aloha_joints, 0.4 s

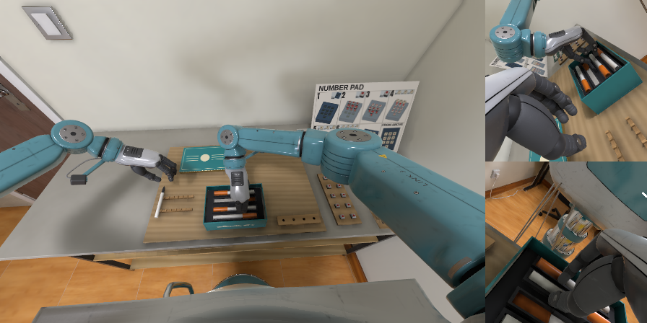R joints 75 3 -94 64 111 -99 -113, 359 -23 882, -10 -7 -99, -99 6 10, 5, tips 15 32 125, 15 62 125, 6 43 73. L joints 57 62 -61 100 114 -60 -65, 434 220 952, 1 -20 -98, -7 98 -20, 27, tips 15 -26 125, 24 -67 126, 6 -67 125. Torso joints 342. Base. Camera 132 -5 1392, 62 -4 -78, -6 -100 0
[0.986, 1.075, -1.062, 1.739, 1.997, -1.050, -1.135, 0.28, 0.015, -0.026, 0.125, 0.024, -0.067, 0.126, 0.006, -0.067, 0.125, 1.317, 0.054, -1.640, 1.119, 1.935, -1.722, -1.977, 0.06, 0.015, 0.032, 0.125, 0.015, 0.062, 0.125, 0.006, 0.043, 0.073, 0.342, 0.000, 0.000, 0.000]

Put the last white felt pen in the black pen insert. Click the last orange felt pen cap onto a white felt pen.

[0.986, 1.075, -1.062, 1.738, 1.997, -1.050, -1.135, 0.28, 0.015, -0.027, 0.124, 0.024, -0.068, 0.126, 0.006, -0.067, 0.126, 1.391, 0.085, -1.618, 1.210, 2.002, -1.749, -1.905, 0.06, 0.015, 0.032, 0.124, 0.015, 0.062, 0.125, 0.006, 0.044, 0.074, 0.342, 0.000, 0.000, 0.000]
